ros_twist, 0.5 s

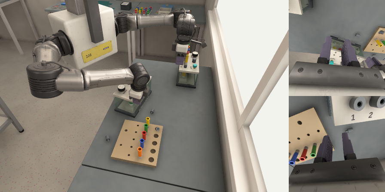R 484 -74 152, -17 14 -97, -39 90 20, 25. L 520 200 259, 0 0 -100, 48 -88 0, 26. Base. Camera 928 -518 739, -50 55 -67, 74 68 1

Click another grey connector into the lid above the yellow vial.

right_twist: {linear: {x: 0.097, y: -0.006, z: -0.027}, angular: {x: 0.36, y: -0.05, z: 1.15}}
right_gripper: {position: 0.025}
left_twist: {linear: {x: 0.000, y: 0.000, z: 0.000}, angular: {x: 0.00, y: 0.00, z: 0.00}}
left_gripper: {position: 0.026}
cmd_vel: {linear: {x: 0.000, y: 0.000}, angular: {z: 0.000}}
